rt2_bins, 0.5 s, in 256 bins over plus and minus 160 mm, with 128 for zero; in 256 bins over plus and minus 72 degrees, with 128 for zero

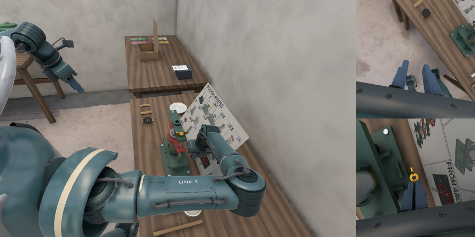R 427 -418 64, 14 21 -97, 33 -93 -15, 3. L 404 63 377, 31 -15 -94, -44 -90 0, 30. Base. Camera -79 -402 749, 74 11 -67, 19 -98 5

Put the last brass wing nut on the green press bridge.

0 126 125 143 128 128 128 255 128 128 128 128 128 128 186 128 128 128
